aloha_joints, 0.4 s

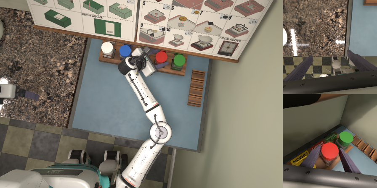R joints 93 37 -91 68 46 -90 88, 676 -427 127, 39 -61 -69, -84 -54 0, 69. L joints 116 34 -80 87 -68 114 -120, 440 175 279, 0 0 -100, 0 -100 0, 128. Torso joints 371. Base. Camera 332 -328 1158, 15 0 -99, 2 -100 1
[2.028, 0.598, -1.401, 1.524, -1.181, 1.996, -2.097, 1.00, 1.619, 0.641, -1.588, 1.193, 0.795, -1.578, 1.538, 0.54, 0.371, 0.000, 0.000, 0.000]

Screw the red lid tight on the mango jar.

[2.031, 0.595, -1.400, 1.521, -1.179, 1.999, -2.096, 1.00, 1.640, 0.766, -1.609, 1.353, 0.818, -1.461, 1.430, 0.54, 0.370, 0.000, 0.000, 0.000]
